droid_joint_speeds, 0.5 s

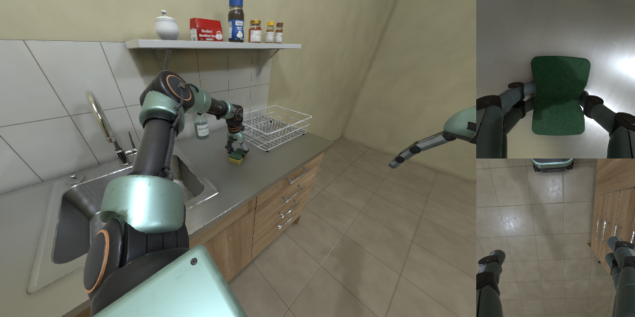R joints 113 -22 3 9 -114 -66, 612 4 246, 0 0 -100, 0 100 0, 126, tips 0 -75 146, 12 74 147, -12 74 147. L joints -40 129 69 -42 54 -89, 537 613 25, 16 6 -99, 32 -95 0, 45, tips 0 34 145, 12 -28 146, -12 -28 147. Torso joints 602. Camera 109 72 472, 51 65 -57, 78 -62 0

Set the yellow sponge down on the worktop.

[0.00, 0.00, 0.00, 0.00, 0.00, 0.00, 0.00, 0.000, 0.000, 0.000, 0.000, 0.000, 0.000, 0.000, 0.000, 0.000, 0.08, 0.06, 0.22, -0.08, -0.08, 0.14, 0.76, 0.000, 0.000, 0.000, 0.000, 0.000, 0.000, 0.000, 0.000, 0.000, 0.000]
